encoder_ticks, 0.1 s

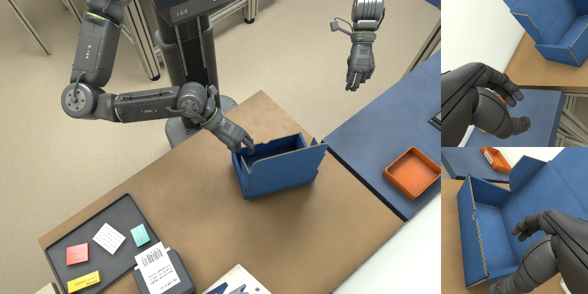R joints 45 44 -60 118 39 -61 30, 494 -83 121, 9 6 -99, 81 58 11, 71, tips 13 -2 104, 20 81 105, 5 81 105, -8 34 56, -18 33 50. L joints 63 82 -78 116 76 -30 4, 489 296 158, 15 -10 -98, -83 53 -18, 22, tips 13 -22 104, 20 -57 105, 6 -57 106, -8 -34 55, -18 -33 50. Torso joints 801. Base. Camera 893 -281 938, -45 17 -88, 45 89 -6
2559,2553,1360,3385,2497,1358,2394,71,13,-2,104,20,81,105,5,81,105,-8,34,56,-18,33,50,2761,2979,1155,3365,2917,1702,2098,22,13,-22,104,20,-57,105,6,-57,106,-8,-34,55,-18,-33,50,801,0,0,2048

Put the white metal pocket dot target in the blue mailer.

2488,2628,1402,3476,2405,1346,2513,71,13,-2,104,20,81,105,5,81,105,-8,34,55,-18,33,50,2762,2980,1156,3355,2934,1701,2079,22,13,-22,105,20,-57,105,6,-57,106,-8,-34,55,-18,-33,50,801,0,0,2048
